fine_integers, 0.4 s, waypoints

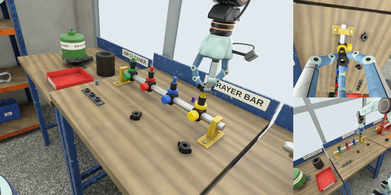R 578 -128 166, 0 0 -100, -89 45 1, 25, tips 0 -18 145, 19 11 146, -19 11 146. Base. Camera 93 -353 395, 62 60 -50, 73 -68 8
57845,-12794,16596,16480,-26728,-82,2500,0,-1834,14546,1897,1055,14595,-1869,1052,14612,0,0,0

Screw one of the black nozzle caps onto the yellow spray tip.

57882,-12807,15887,16502,-26778,9,1029,0,-39,13617,-850,-308,12944,837,-275,13009,-22,-14,0
